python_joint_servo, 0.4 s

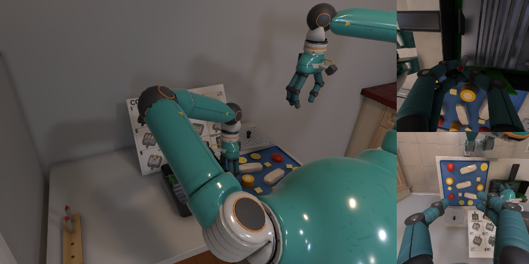R joints 8 147 48 103 -30 95 140, 320 -188 358, 0 0 -100, 0 100 0, 50, tips 0 -34 146, 12 33 147, -12 33 147. L joints 131 39 -105 102 -58 71 72, 391 22 75, -17 9 -98, 98 -7 -17, 0, tips 0 7 143, 12 -14 146, -12 4 141. Torso joints 438. Base. Camera -214 461 712, 75 -40 -52, -47 -88 0
right.servo_j([0.147, 2.557, 0.835, 1.806, -0.531, 1.659, 2.435])
right.gripper.move(0.050)
right.move_thumb(0.000, -0.034, 0.146)
right.move_index(0.012, 0.033, 0.147)
right.move_middle(-0.012, 0.033, 0.147)
left.servo_j([2.281, 0.685, -1.826, 1.786, -1.019, 1.245, 1.264])
left.gripper.move(0.000)
left.move_thumb(0.000, 0.007, 0.143)
left.move_index(0.012, -0.014, 0.146)
left.move_middle(-0.012, 0.004, 0.141)
torso.move(0.438)
base.move(0.000, 0.000, 0.000)

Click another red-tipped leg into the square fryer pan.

right.servo_j([0.153, 2.557, 0.837, 1.805, -0.529, 1.663, 2.438])
left.servo_j([2.290, 0.696, -1.821, 1.797, -1.013, 1.253, 1.266])
left.move_thumb(0.000, -0.017, 0.128)
left.move_index(0.012, 0.012, 0.135)
left.move_middle(-0.012, 0.015, 0.134)
